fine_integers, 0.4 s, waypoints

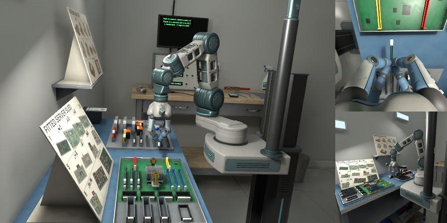R 393 30 85, 0 -1 -100, 70 -71 1, 8, tips 0 -12 157, 15 0 157, 0 15 156, -13 0 157. Base. Camera 513 1277 486, -12 -97 -22, -99 11 7
39325,2996,8476,28992,11878,-5,824,0,-1225,15666,1512,0,15658,0,1500,15643,-1255,0,15662,0,0,0

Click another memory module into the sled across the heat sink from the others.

35624,17193,8452,29054,12051,-7,0,0,-1,14984,-340,0,14581,0,-271,14667,483,0,14599,-5,0,2
